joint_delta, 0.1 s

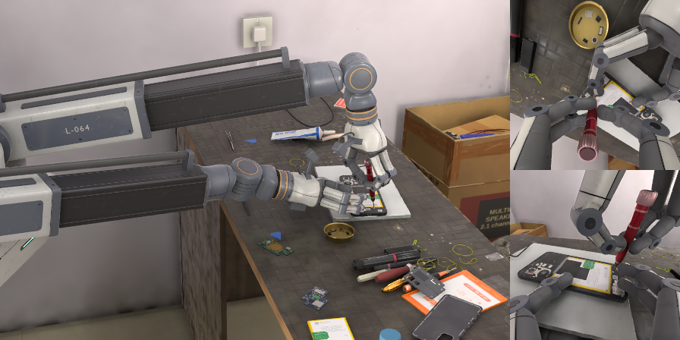R joints -50 80 272 108 20 -23, 690 472 30, 83 48 -26, 53 -83 15, 60, tips 0 -39 138, 12 38 139, -12 38 139. L joints 23 98 276 1 -89 -56, 722 453 68, 15 6 -99, -83 55 -10, 0, tips 0 10 129, 12 -7 130, -12 -8 130. Torso joints 440. Camera 944 -1046 875, -26 85 -46, 95 30 1

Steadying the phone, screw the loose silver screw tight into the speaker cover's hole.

R500500500499500499501t500500500i500500500m500500500 L499499500497502313501t500498499i500501500m500502500
